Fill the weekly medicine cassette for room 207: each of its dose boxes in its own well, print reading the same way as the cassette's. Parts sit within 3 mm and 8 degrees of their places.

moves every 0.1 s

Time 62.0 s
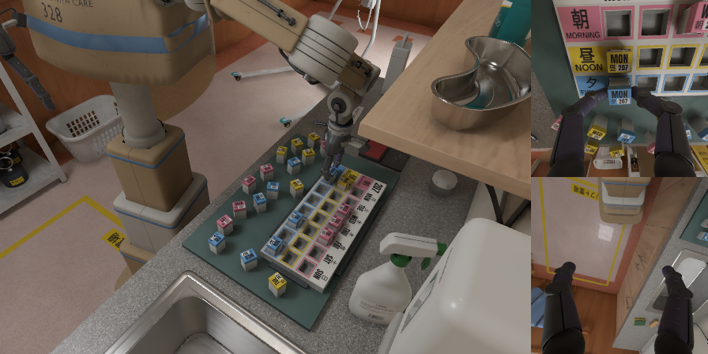C545 R378593398500600500593500464126t500426646i500574647e329516418 L549668420500600500443500418027t500522646i500479646e525563387

L501508500500500499500e474547493
L496506502e478541497
L495503503500499501500
hold
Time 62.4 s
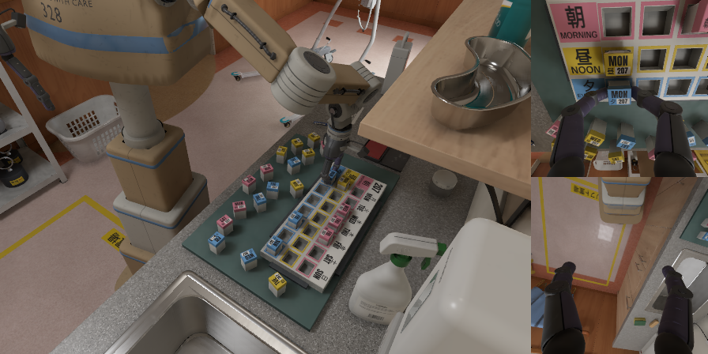C545 R378593397500600500593500464126t500426646i500574647e329516418 L549670420500600500443500418026t500522645i500479646e518576385

hold
L500498502t500494499i500508498
Lt500499500i500502500
L500498502t500501500i500499500
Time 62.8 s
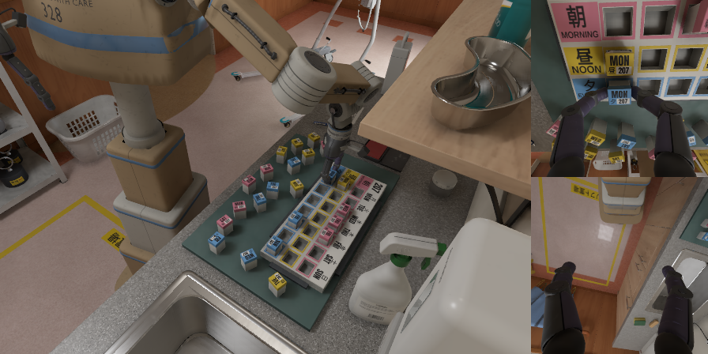C545 R378593398500600500593500464126t500426646i500574647e329516418 L549670420500600500443500418028t500523646i500478646e518576386

L500497502t500503500i500497500
L500491502t500504500i500496500
L499485502
L499481501i500497500e503487496
